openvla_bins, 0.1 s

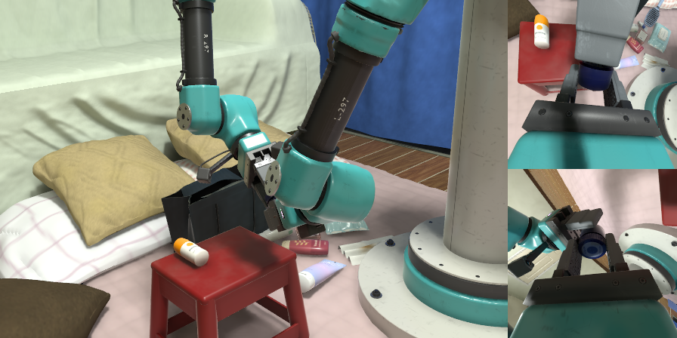R 37 42 967, 43 76 -48, -5 55 83, 41. L 54 82 952, -38 26 89, 87 -22 44, 41. Camera 726, -4 -94 -34

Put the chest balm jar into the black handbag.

128 128 128 128 128 128 85 128 128 128 128 128 128 84
